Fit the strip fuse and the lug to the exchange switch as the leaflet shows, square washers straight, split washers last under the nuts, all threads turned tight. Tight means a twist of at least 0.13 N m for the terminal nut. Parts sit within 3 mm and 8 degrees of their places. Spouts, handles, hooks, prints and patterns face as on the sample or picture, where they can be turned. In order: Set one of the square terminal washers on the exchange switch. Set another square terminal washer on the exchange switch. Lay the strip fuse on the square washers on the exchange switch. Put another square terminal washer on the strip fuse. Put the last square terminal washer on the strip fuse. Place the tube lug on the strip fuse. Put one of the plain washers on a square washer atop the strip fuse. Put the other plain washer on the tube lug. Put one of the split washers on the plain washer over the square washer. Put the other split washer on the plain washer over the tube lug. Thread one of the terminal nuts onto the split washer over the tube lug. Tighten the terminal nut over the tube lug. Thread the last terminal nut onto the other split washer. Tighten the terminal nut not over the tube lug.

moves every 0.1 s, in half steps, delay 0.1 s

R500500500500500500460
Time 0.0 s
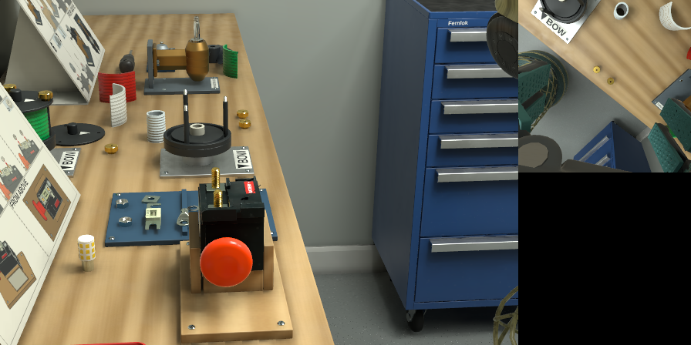C522 R484560625500600500451500587112e584468568

R502506486500498500460
R504514464500492500460
R506522438500484500460e524494500
R508530416500478500460e534488506
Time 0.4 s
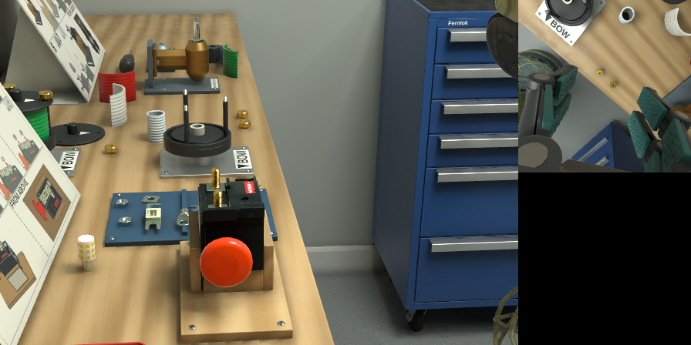C522 R485563620500600500447500585066e586468566

R510538404500472500500e534490504
R511540398500466500500e530488517
R509540396498464500500e524490514
R511538398498462502500
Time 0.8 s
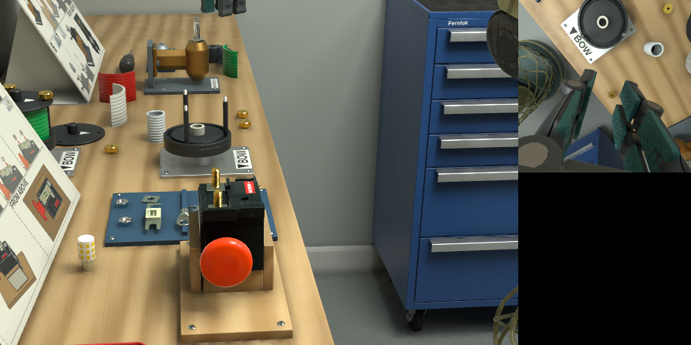C522 R487571599501600501429500570031e592466568

R510540396498460502500
R509540396498458500500
R509540398498458500500e498506486
R509542400498458500500e495504491
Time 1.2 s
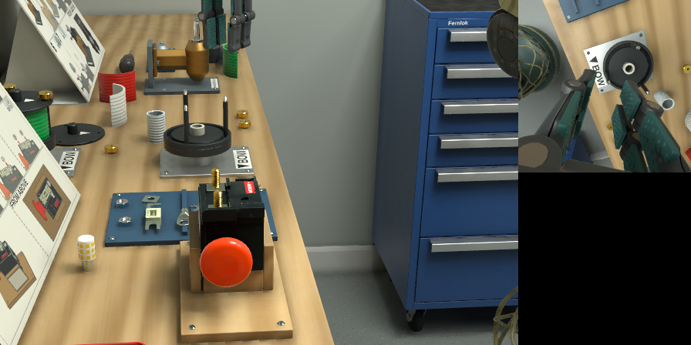C522 R489580576500600501411500546031e595466566

R511542396498458500500e483496519
R511540398498460500500e478496521
R509538400498462502500
R508540396498464502500
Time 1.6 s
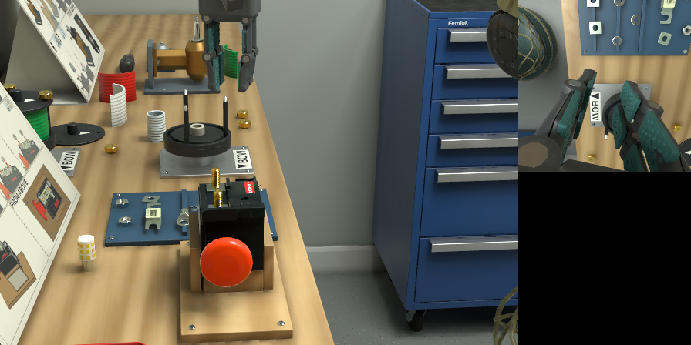C522 R491589554500600501401500516031e592467566

R509540400498468500500e461506505
R509536410498474500500e461508505
R504528428498480500500
R505522444498486500500
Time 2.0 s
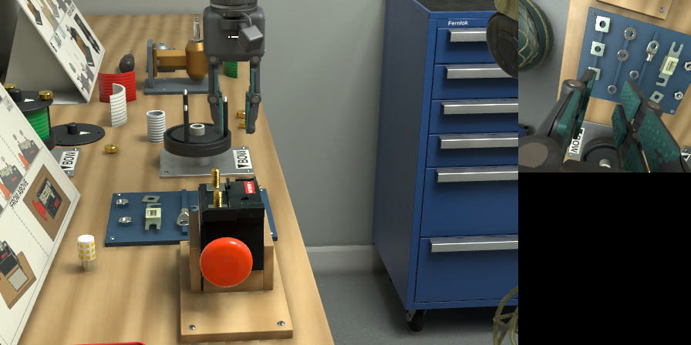C522 R493597533500600500400500494031e586469565

R504512464498492500500
hold
R500500500
R500500500
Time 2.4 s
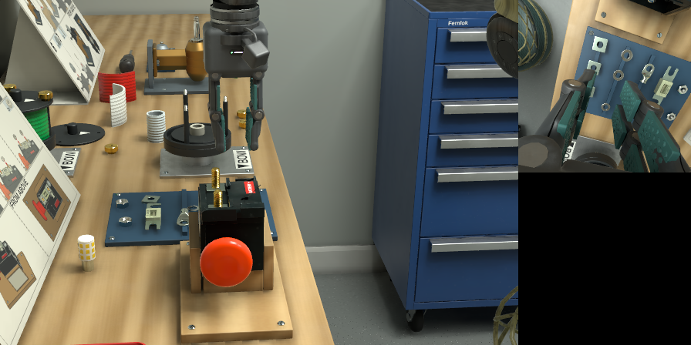C522 R493600527500600500401500489031e583471562

hold
R508510499e497498504
R520524499e491496517
R524538500e485498514
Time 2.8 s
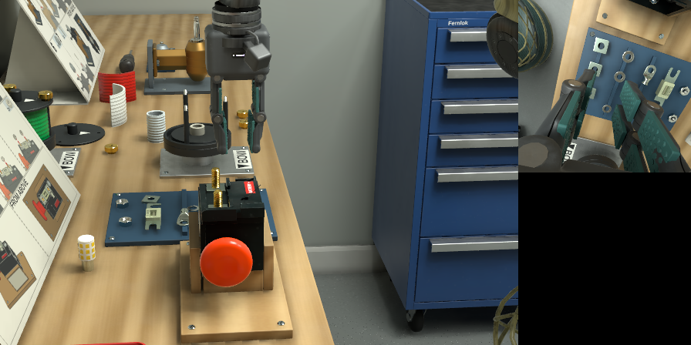C522 R494601527500600500401500489031e583471563

R520546499500502500500e484506499
R512552498
R508554499500502500500
R506554501
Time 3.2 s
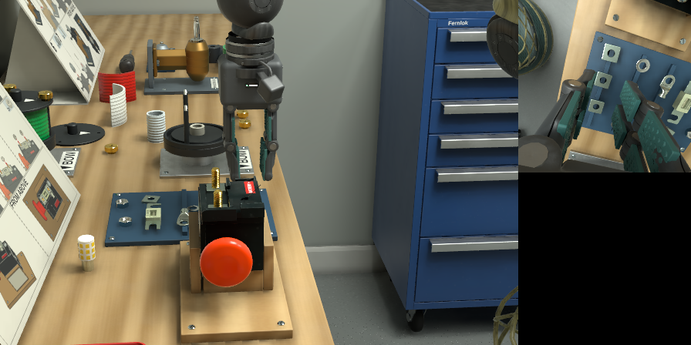C522 R498611527500600500401500489031e579472563

R504554501500502500500
R502548498
R500540498
R502526500
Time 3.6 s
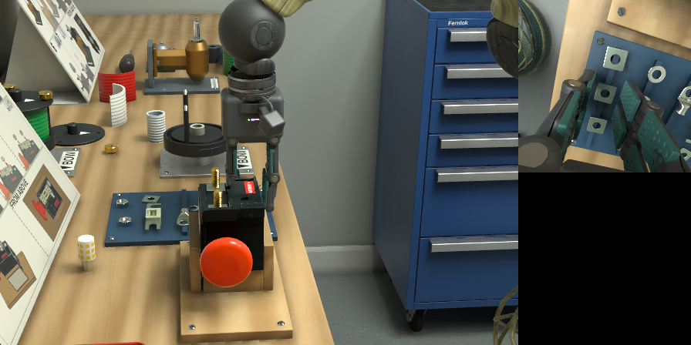C522 R499622527500600500400500491031e573476560

hold
hold
hold
R500500500500500500469
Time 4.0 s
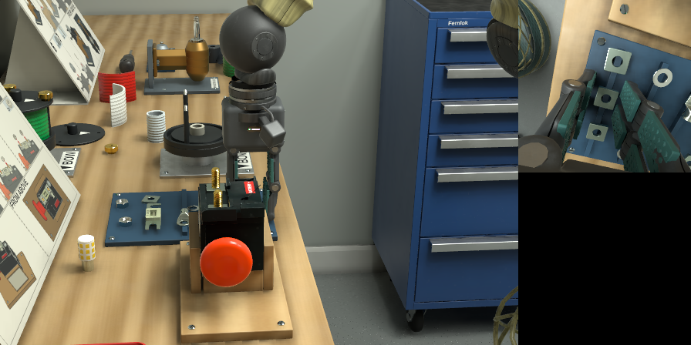C522 R499625527500600500400500491031e570477559

hold
hold
hold
hold
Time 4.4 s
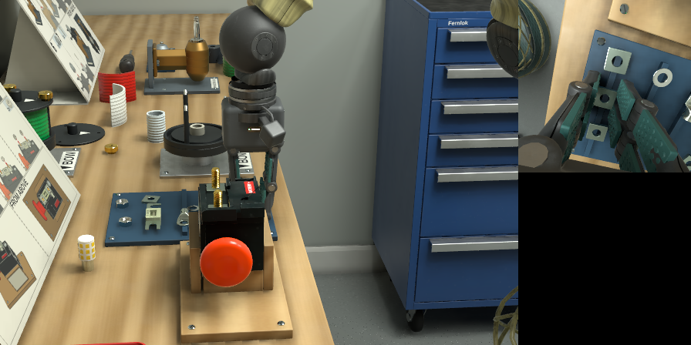C522 R499626527500600500400500491022e570477559

hold
R500476498e518492499
R500452498
R500426490
R497412481
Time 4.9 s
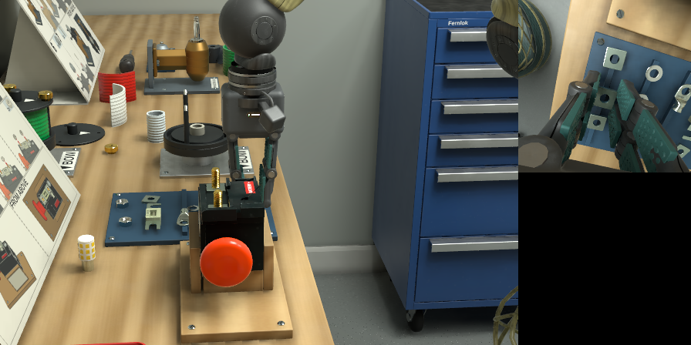C522 R499619526500600500400500491022e574475560

R492406464
R491412446e522486516
R486422429e507496505
R481436420e490504500
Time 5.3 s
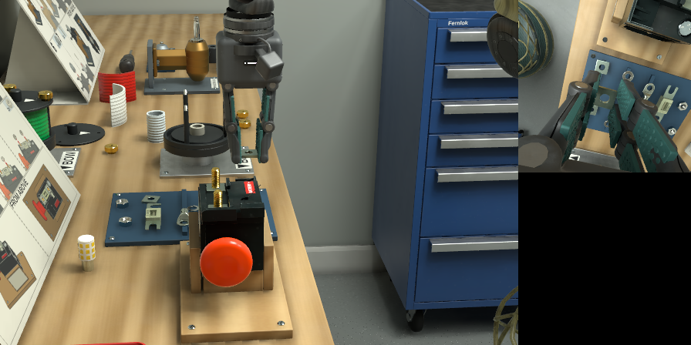C522 R497599517500600500400500491022e582471563

R481452408e475512494
R480464403e461516489
R481474399e457524480
R481482399
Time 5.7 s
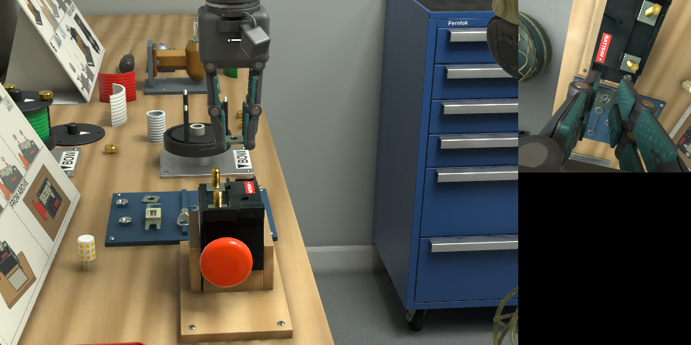C522 R493588497500600501400500491022e578473562

R482492404e461534465
R484496414e455532476
R486500437e467528480
R491502458
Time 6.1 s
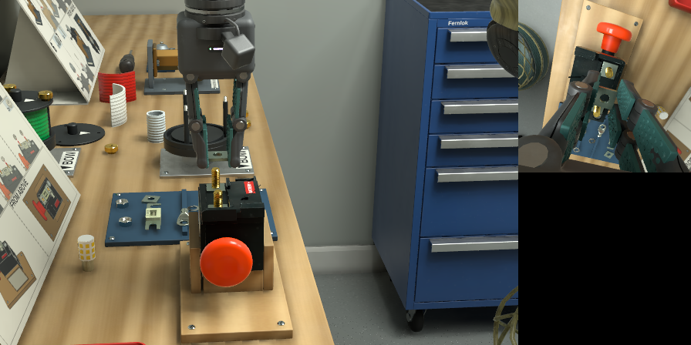C522 R489586477500600501400500491022e569480554

R498502477
hold
R500500500
hold
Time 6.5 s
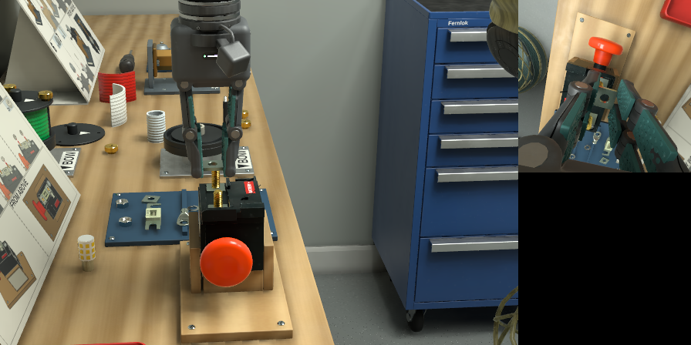C522 R488587473500600500400500491022e566483551

R502502500
R505510505
R508520512
R506530511500502500500
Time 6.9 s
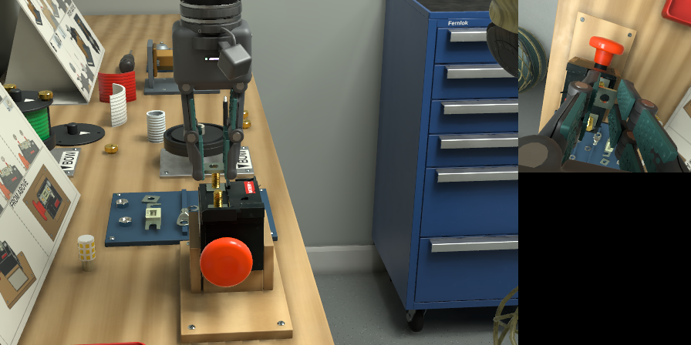C522 R489588473500600500400500491022e567483552

R503532505
R502528500
R500520500
R500510500
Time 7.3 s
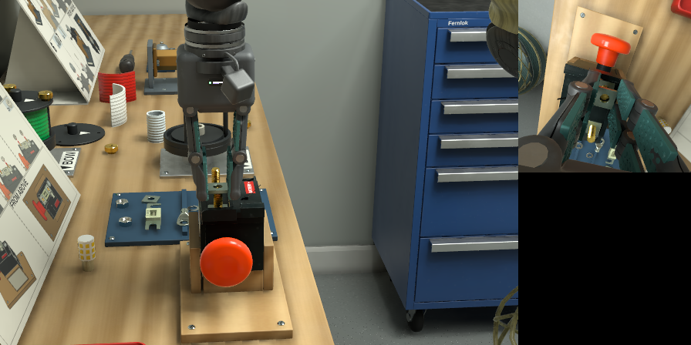C522 R489595475500600500400500492022e566484551

hold
hold
hold
R500504500
R500508500
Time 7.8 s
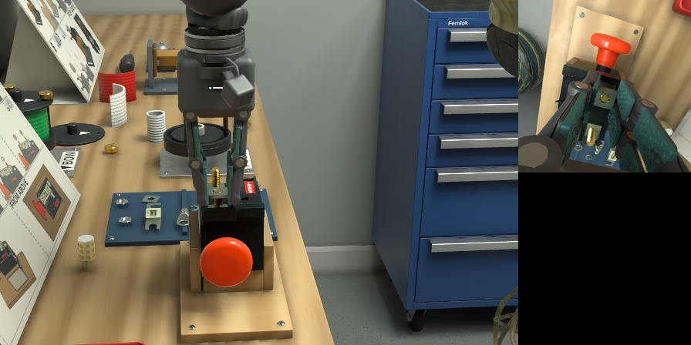C522 R489596475500600500400500492022e565484551

hold
R500502500
hold
hold
R500500500500500500510
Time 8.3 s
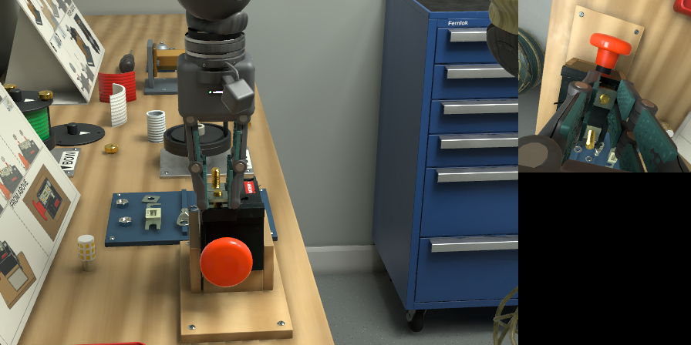C522 R489597475500600500400500492022e565485550

R500500500500500500508
hold
hold
R502488500
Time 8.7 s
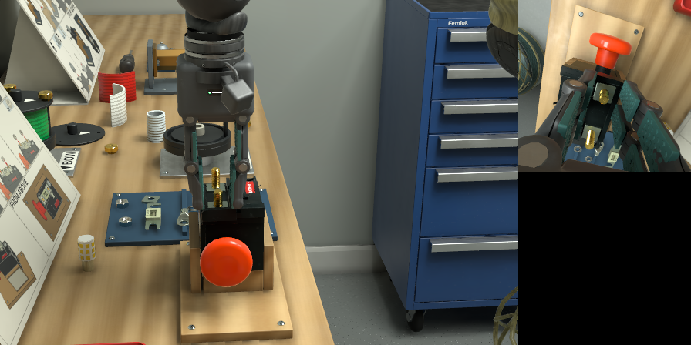C522 R489597475500600500400500492030e565485550

R502468500
R502440502
R501414506
R504402513500498500500e528470527
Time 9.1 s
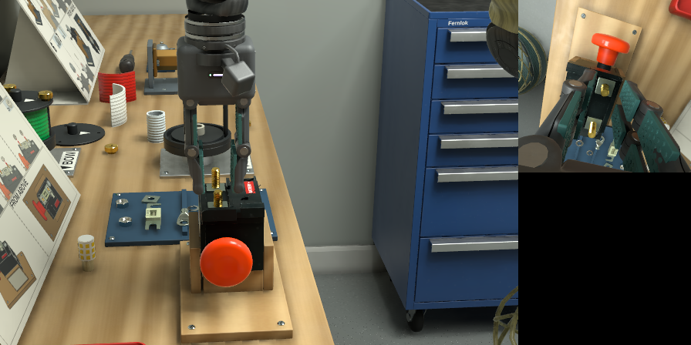C522 R489590475500600500400500492030e567483552

R507400521
R513414541500498500500
R519438568500498500500
R522478583500496500500
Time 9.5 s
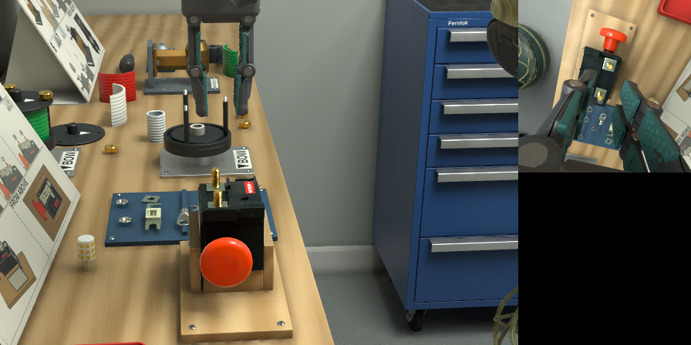C522 R490571478500600500400500491030e573475560

R524522585
R523558579502498498500
R519576568502496498500
R515586557e495496515
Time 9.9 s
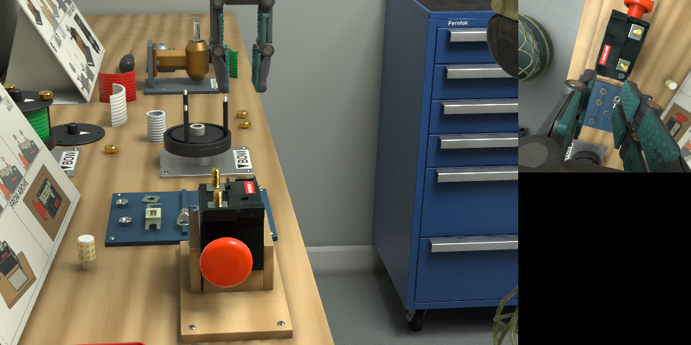C522 R496572498500600500401500488030e578468573

R514592549500498500500e489502504
R513596541500498500500e480508499
R510598534502496500500
R506598525
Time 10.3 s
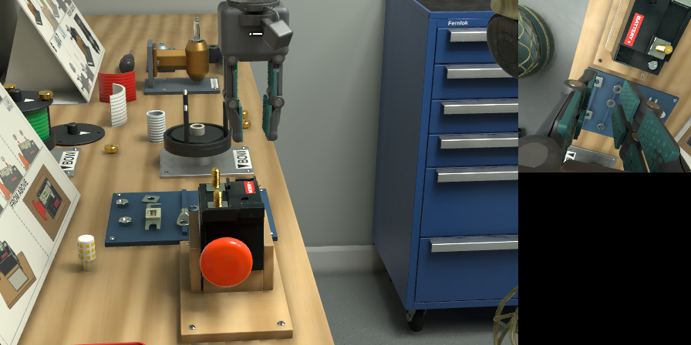C522 R499592509500600499401500486030e575469575

R504590515
R505576509
R503556505500498500500
R502534502
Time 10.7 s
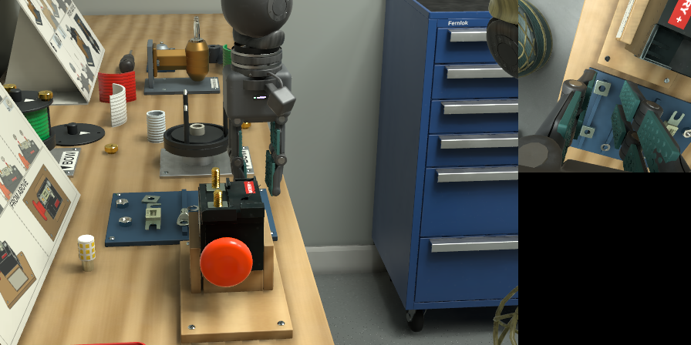C522 R500612513500600500401500485030e567473571

hold
R500502500
hold
hold
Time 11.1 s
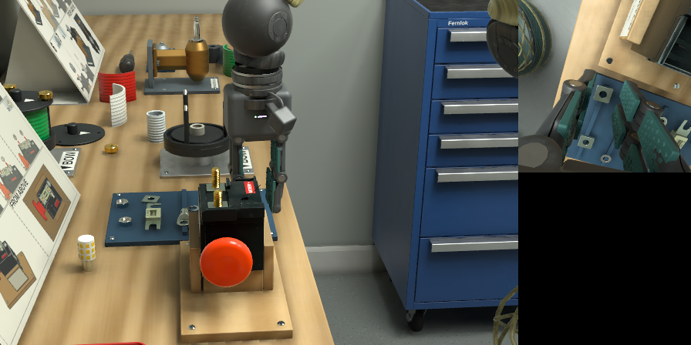C522 R500617514500600500401500484030e565475570

R498516510
R497534520
R497540516
R499534506
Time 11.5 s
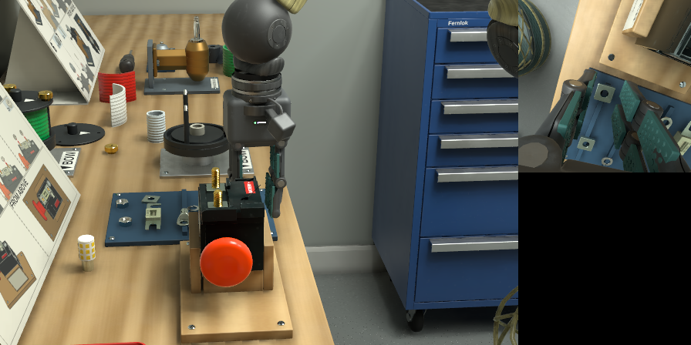C522 R500620516500600500401500484030e563476570

R502520500
hold
hold
hold
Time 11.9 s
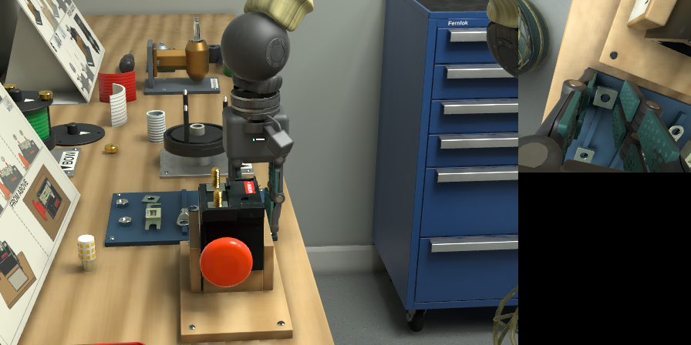C522 R500625517500600500401500484030e560478569

R500500500500500500470
hold
hold
hold
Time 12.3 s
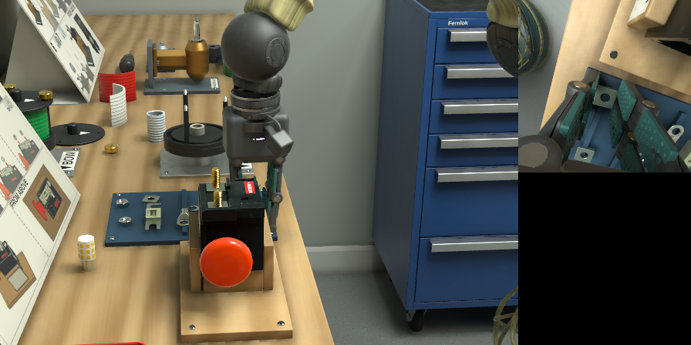C522 R500625517500600500401500484024e560478569

hold
hold
R500476498e517490505
R500448498e530478515
R499420494500502500500e538470525
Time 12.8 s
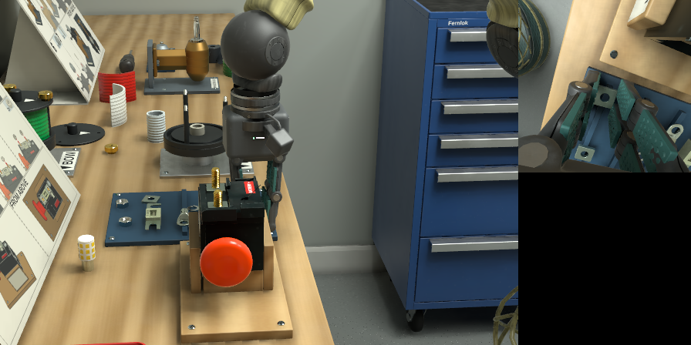C522 R500624517500600500401500484022e562477569

R494402487500504500500e542470525
R487398471500504500500e540476517
R481402456500504500500e530486503
R474418437500506500500
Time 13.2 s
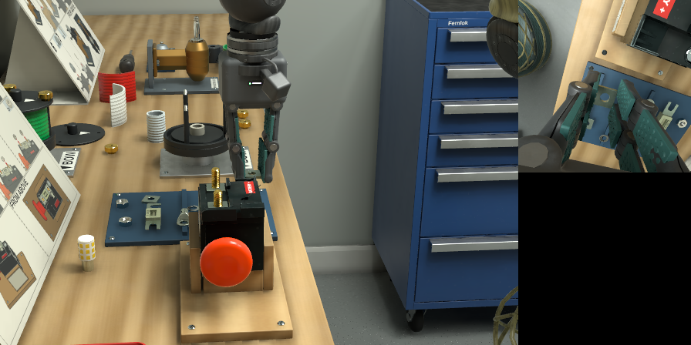C522 R499606514500600500401500486022e570471574

R467436421500506500500
R462462414
R463484419500504500500
R471500434
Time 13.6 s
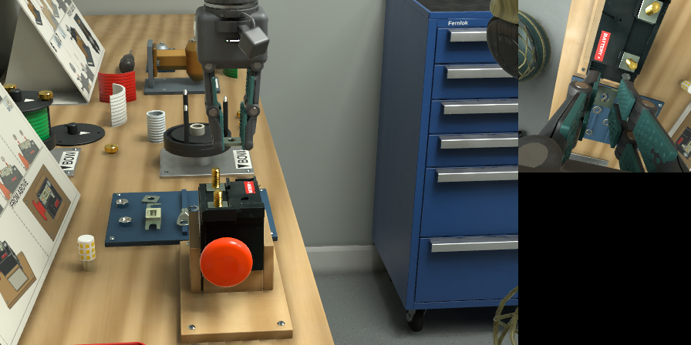C522 R493590500500600500401500489022e571473567

R481506454
R492504476
hold
hold
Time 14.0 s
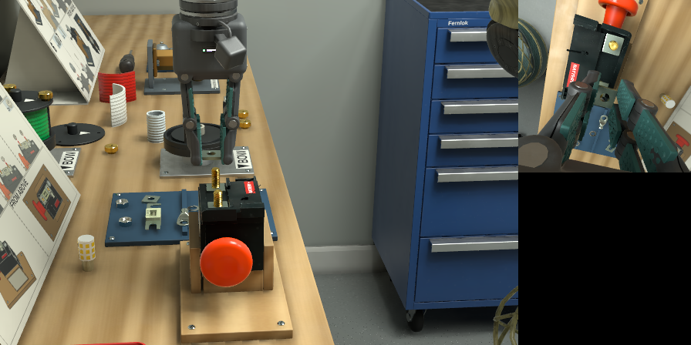C522 R487589487500600501400500491022e566478560

hold
R503506509
R506512515
R508518515
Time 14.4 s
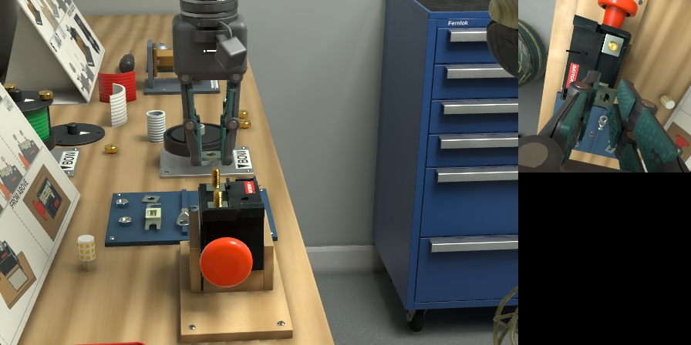C522 R487590488500600500400500491022e566478560

R505520509
R502520502
R500516500
R500508500
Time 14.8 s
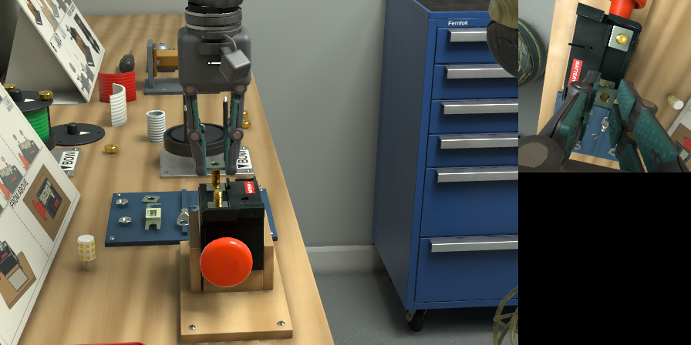C522 R488594490500600500400500491022e566478561

hold
hold
hold
R500508500
R500514500
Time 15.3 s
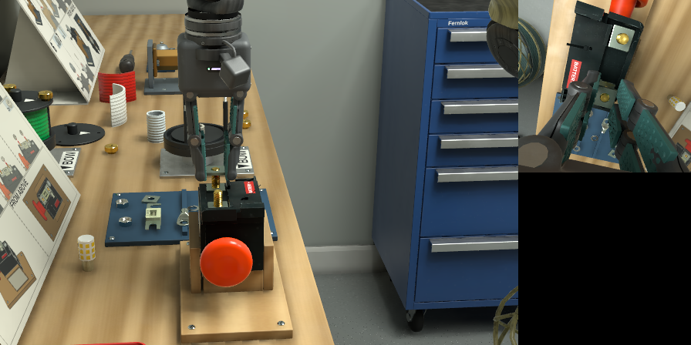C522 R488595490500600500400500491022e566479561

R500512500
hold
hold
hold
R500500500500500500510
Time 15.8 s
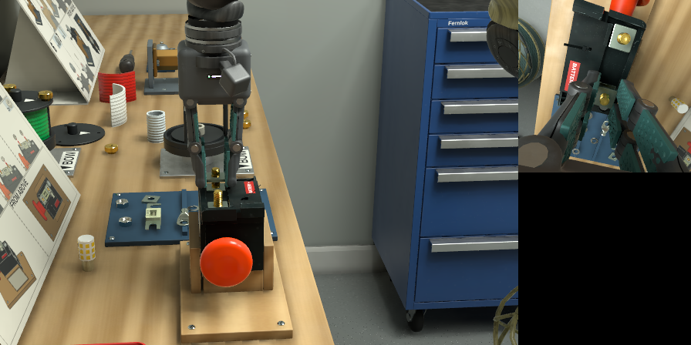C522 R488597490500600500400500491022e565479560

R500500500500500500506
hold
hold
R502488500e508498499
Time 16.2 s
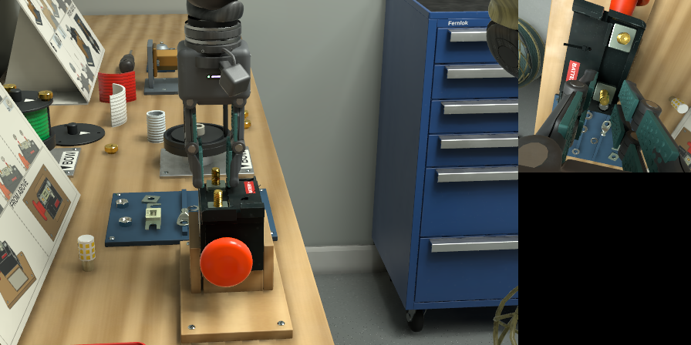C522 R488597490500600500400500491028e565479560

R502472500e514492502
R489462514e506490515
R469466541e490488533
R451484563e475494540
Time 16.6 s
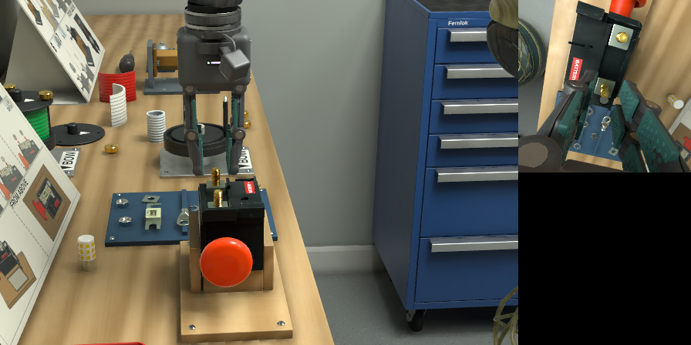C522 R487592491500600500400500491028e566478562

R443502572e467500541
R443520572e461504538
R446534570e458508531
R453548563e458514523
